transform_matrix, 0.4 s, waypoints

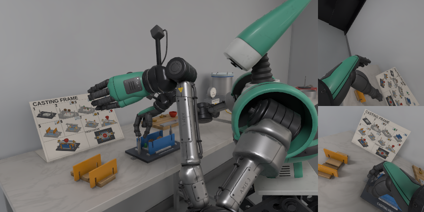R 509 -53 130, 15 25 -96, 91 -41 4, 21, tips 15 29 124, 23 65 125, 7 65 126, -10 40 66, -22 39 59. L 465 253 373, 68 -70 -23, -69 -71 14, 96, tips 15 12 123, 21 -106 124, 4 -106 125, -13 -107 122, -28 -104 102. Base. Camera 156 823 455, 29 -93 -21, -96 -29 -4
right matrix: 0.380 0.912 0.153 0.509 0.879 -0.407 0.246 -0.053 0.287 0.041 -0.957 0.130; gripper: 0.021; thumb: 0.015 0.029 0.124; index: 0.023 0.065 0.125; middle: 0.007 0.065 0.126; ring: -0.010 0.040 0.066; little: -0.022 0.039 0.059
left matrix: 0.259 -0.686 0.680 0.465 -0.064 -0.714 -0.697 0.253 0.964 0.137 -0.229 0.373; gripper: 0.096; thumb: 0.015 0.012 0.123; index: 0.021 -0.106 0.124; middle: 0.004 -0.106 0.125; ring: -0.013 -0.107 0.122; little: -0.028 -0.104 0.102
base: 0.000 0.000 0.000

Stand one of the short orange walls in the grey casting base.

right matrix: 0.298 0.950 0.093 0.569 0.917 -0.312 0.247 0.093 0.264 0.012 -0.965 0.106; thumb: 0.016 0.029 0.124; middle: 0.006 0.065 0.126
left matrix: 0.258 -0.687 0.679 0.465 -0.064 -0.714 -0.698 0.253 0.964 0.136 -0.228 0.373
